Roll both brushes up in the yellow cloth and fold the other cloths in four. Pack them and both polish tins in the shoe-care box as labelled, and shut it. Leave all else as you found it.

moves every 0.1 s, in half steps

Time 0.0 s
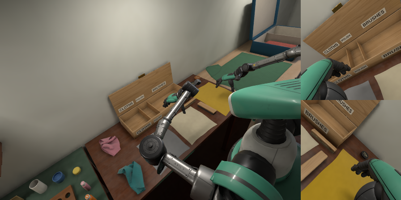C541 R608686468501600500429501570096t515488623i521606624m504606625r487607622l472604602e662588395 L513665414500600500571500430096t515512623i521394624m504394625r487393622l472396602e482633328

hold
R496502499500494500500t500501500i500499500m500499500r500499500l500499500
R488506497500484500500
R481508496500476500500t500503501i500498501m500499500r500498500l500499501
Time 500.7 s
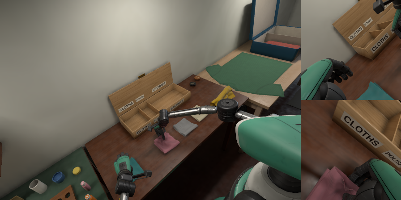C541 R488719401521594473443535575011t515534625i521560626m504560626r487560621l472562609e575652386 L441692346489593536530537412069t515495624i521411626m504411626r487410622l473408608e461641225

R492498517514498511500t500496500i500504500m500504500r500504500l500504500
R492498517512498511500t500499500i500501500m500501500r500501500l500501500
R494498515512498509500t500497500i500503500m500503500r500503500l500503500
R495498513512498509500m500501500l500501500
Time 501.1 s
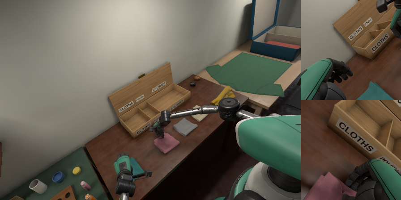C541 R486719405515597480440525576017t515531625i521562626m504563626r487563621l472565609e578652387 L441692346489593536530537412069t515495624i521411626m504411626r487410622l473408608e461641225

R494492509512498509500t500496500i500504500m500503500r500504500l500503500
R494484507512498509500t500499500i500501500m500501500r500501500l500501500
R495472505512496511500t500495500i500505500m500505500r500504500l500505500
R495464505512496511500t500499500i500501500m500502500r500501500l500502500
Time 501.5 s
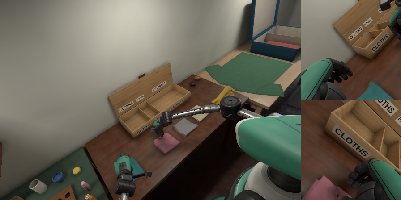C541 R484716407508599490437513577023t515528625i521566626m504566626r487567622l472568609e581651389 L441692346489593536529537412069t515495624i521411626m504411626r487410622l473408608e461641225

R498462502510496509500t500494500i500506500m500506500r500506500l500506500
R500464500510496509500t501499500i500501500m500501500r500501500l500501500
R503468497514496511500t501494500i500506500m500506500r500506500l500506500
R506472491515496514500t500499500i500501500m500501500r500501500l500501500e529486515
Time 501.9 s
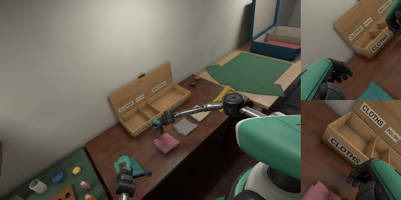C541 R484710408502600497435504576031t515524625i521570626m504570626r487570622l472572609e585649391 L441692346489593536529537412069t515495624i521411626m504411626r487410622l473408608e461641225

R512478484517494514500t500494500i500506500m500506500r500506500l500506500
R517478479517494516500t500499500i500501500m500501500r500501500l500501500
R520480474519494517500t500493500i500506500m500506500r500506500l500506500
R521480472519492517500t500499500i500501500m500501500r500501500l500501500
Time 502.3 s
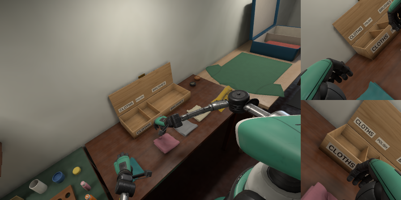C541 R486705404490599511432485572040t515520625i521575626m504575626r487575622l472577610e592647394 L441692346489593536529537412069t515495624i521411626m504411626r487410622l473408608e461641225

R521484472517492516500t500494500i500506500m500506500r500506500l500506500
R518484475515494516500t500499500i500501500m500501500r500501500l500501500
R517488479511496513500t500493500i500506500m500506500r500506500l500506500
R512490482510496510500t500494500i500506500m500506500r500506500l501505500
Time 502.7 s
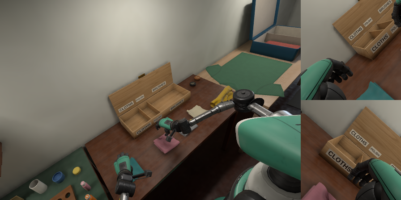C541 R490701399478595521432469566049t515515625i521579626m504579626r487579622l472582610e599649396 L441692346489593536529537412069t515495624i521411626m504411626r487410622l473408608e461641225

hold
R503498497
R500500500500500500500
hold
hold
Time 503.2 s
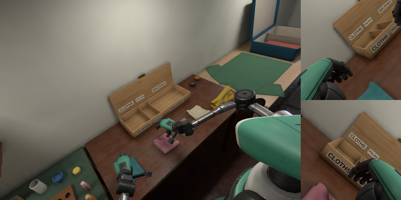C541 R490701398475594524432466565059t515510625i521584626m504585626r487585622l473586610e600649396 L441692346489593536530537412069t515495624i521411626m504411626r487410622l473408608e461641225

R508504494497500497500t500497500i500502500m500502500r500502500l500502500e502490502 L503506495496496499500t500502500i500498500m500498500r500498500l500498499
R514508485495500495500l500503499e502490502 L504514491490494498500t500503500i500497500m500497500r500497500
R517510477492500492500t500495500i500504500m500504500r500505500l500503499e504496501 L505522487485492494500t500505500i500496500m500496500r500496500l500496499
R520512474490500490500r500503500l500502499 L507526487483490494500t500503500l499496499
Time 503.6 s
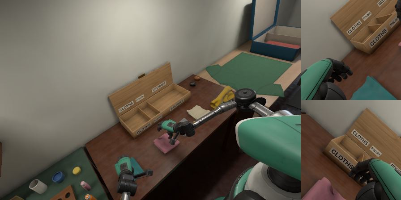C541 R493702395479596519431471566066t515506625i522587626m504588626r487588622l473587610e601648396 L441696344490595528534530411076t515499624i521408626m504408626r487407622l473407608e461641225

R523514472489500487500t500494500i499506500m500506500r501506500l499506498 L507530485481488494500t500505500i500495500m500495500r500495500l499494498
R525516471489500487500t500496500i499504500m500503500r501503500 L510532482479486491500t500503500i500497500m500497500r500497500
R526516467487500487500t500493500i500507500m500507500r500507500l499509497 L508532481479486491500t500506500i500494500m500494500r500494500l500495498
R526518465487500487500t500496500i500504500m500504500r500504500 L508534481477488491500t500503500i500497500m500497500r500497500l500497499
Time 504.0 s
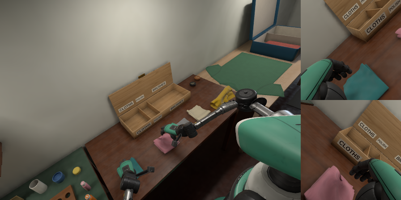C541 R498705389487598512429482568076t515501625i521593626m504592626r488593622l473592608e602649396 L443702340493599516543517411085t515503624i521403626m504403626r487403622l472402606e460642228

R526518467487500487500t500493500i500507500m500508500r500507500l500507497 L508536483480488489500t500506499i500496500m500494499r500494500l500496498
R526520469489500487500t500496500i500504500m500504500e500496500 L507536485482488490500t500503500i500497500m500497500r500497500
R523520470489500487500t500494499i500506499m500507499r500507500l500506497 L506534485483488492500t500505499i500495499m500495500r500495500l500496498
R521520472489498487500 L505532487485492493500t500501500i500498500m500498500r500498500l500499499
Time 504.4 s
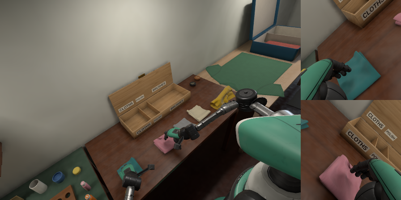C541 R503709382496600504428494569090t515494625i521600626m504599626r488600622l473599605e602648396 L445709337499600502551502414096t515509624i522397625m504398626r487397622l472398604e458643231

R518520475490498490500t501495499i500505499m500505500r500505500l499504498 L504530491487494493500t500502499i500498499m500497500r500497500l500498499
R515520479492500492500t501498500i500502500m500502500r500502500 L501528494491496496500
R511520486494500492500t500497499i500502499m500502500r500502500l500502499 L502526498495498497500e495500513
R508520492495500495500 L500524498
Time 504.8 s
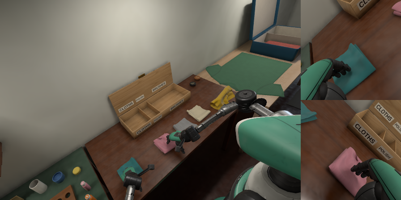C541 R507714378502600498427503569096t515490624i521604625m503604625r488605622l472603603e602650396 L446715335503600495554494416096t515511623i522396624m504395626r487395622l472396603e457644234

R503522497497500495500 L500522502
R500522498497500497500i500503499 L500522500498500500500
R500524500 L500518500
R500524500 L500512500
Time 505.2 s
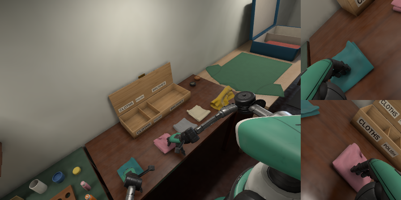C541 R508719377505600496427506568096t515488623i521603625m503605625r488606622l472604602e601652396 L445719335503600495554494416096t515511623i522395624m504396625r487394622l472396603e457645236

R500522500 L500510498
R500516502500500498500 L503510495
R500508500 L504510491m501499500
R500504498 L509508488
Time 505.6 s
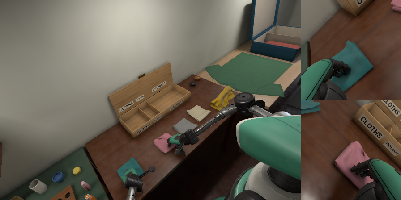C541 R508721377505600496427507568096t515488623i521603625m504604625r488606622l472604602e601654395 L446720335503600495554495416096t515511623i522395624m504394625r487394622l472396603e457645235

R506504493m501501500e502496500 L515508481498500498500
R511504488e504496501 L519508478
R515504481500500502500m501500501e508500502 L521508472500500498500m501505502
R517504477i500502499 L521508472i499500500
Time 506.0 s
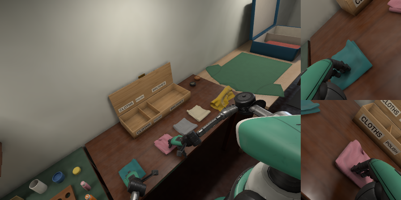C541 R510722375504600497427505568096t515488623i521604625m504608625r488606622l472604602e602653395 L449720330502600497554496416096t515511623i522395624m504390624r487394622l472396603e458644231

R520504476502500502500m500498501 L521508472500500500500m500507502
R520504476503500503500m500496501 L518508475500500500500m500508502
R517508479505500505500i500504499m500496501 L516510477503500503500m500509502
R514510483506500508500i501505498m500496501 L513512478507500504500m500509502
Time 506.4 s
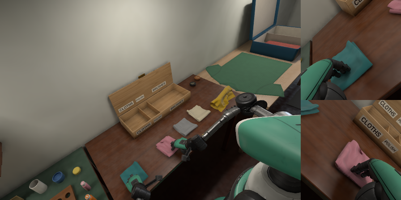C541 R513722371500600500427500569096t515488623i521603625m504607625r488606622l472604602e604655395 L452721326499600501554501416096t515511623i521395624m504392625r487394622l472396603e460644226

R514512483511500513500m500496501 L513516480513500507500m500509502
R514516483516500518500m500495501 L512520482520498511500
R514520485522500521500i500502499e508524494 L514524483525498516500m500508501
R512522484525500526500i500503499e504528491 L515524481529500517500
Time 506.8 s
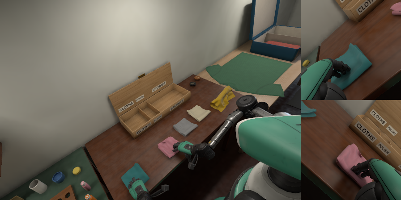C541 R515725368486598513428481567096t515488623i521603625m504606626r488606622l472604602e606659395 L454723324489598516553520418096t515511623i521395624m504395625r487394622l472396603e463643221

R512524482526500529500e503534488 L515526481532500520500
R512524482526500529500 L512526482532500520500
R512522484526500529500i500503499 L514526485532500520500m499506501
R511522486527500527500 L514524485533500518500
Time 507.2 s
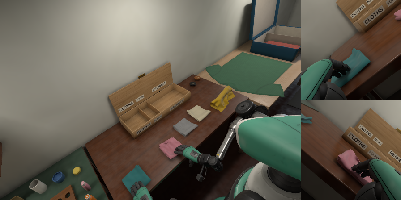C541 R517729366467589531435455561096t515488623i521606624m504605626r488606622l472604602e607666392 L456728321475589538548545425096t515511623i521395624m504396625r487394622l472396603e465645218

R509520486523500524500i500501500 L516522485529502515500
R510518484520500521500i500499500m500497500e490530481 L516520485526502514500m500505501
R511514486514500518500i500498501e491522486 L513516487518500510500
R511510486509500512500 L513514487513500507500
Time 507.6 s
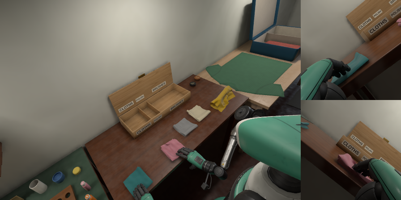C541 R518731363455579542442439554096t515488623i521606624m504605625r488606622l472604602e605672388 L458730319467579552542561433096t515511623i521395624m503395625r487394622l472396603e464649220

R511508486505500507500 L514510485507500504500m501505501
R512504484 L514506483
R514504483502500500500 L513504480i501500500m501505501
R515502481 L513504480500500500500
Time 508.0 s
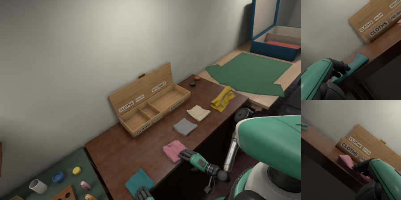C541 R520732361454577544444436553096t515488623i521606624m504605625r488606622l472604602e606675387 L460731317465577554541564435096t515511623i521395624m504394625r487394622l472396603e465650220

R515502481 L514504483
R512502482i500498500 L514504483
R509502486500500500500i500498500 L512504484
R509502490i500498500 L509502488
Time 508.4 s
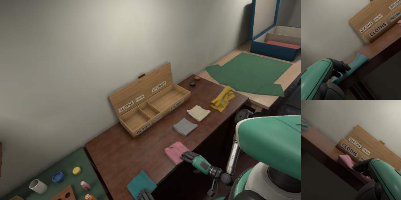C541 R523732357453577544444436552096t515488623i521605624m504605625r488606622l472604602e606676386 L463731313465576554541565436096t515511623i522394624m504394625r487394622l472396603e465649219

R506502493i500498501
hold
L500504498
Lm499506501
hold
Ri499498500
